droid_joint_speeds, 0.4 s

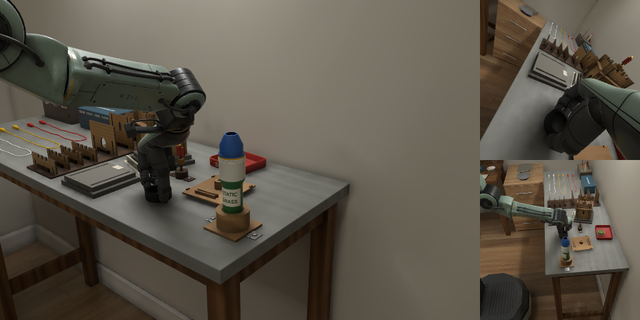R joints 5 21 54 38 -68 -86, 607 77 21, 0 0 -100, 37 93 0, 48, tips 20 22 149, 31 89 150, 8 89 150, -13 49 75. Torso joints 827. Base. Camera 34 -608 405, 74 58 -34, 62 -79 -1

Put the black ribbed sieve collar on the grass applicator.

[0.07, -0.09, 0.51, -0.07, -0.43, 0.14, 0.71, 0.000, 0.000, 0.000, 0.000, 0.000, 0.000, 0.000, 0.000, 0.000, 0.000, 0.001, -0.007, 0.000, 0.000, 0.000, 0.000]
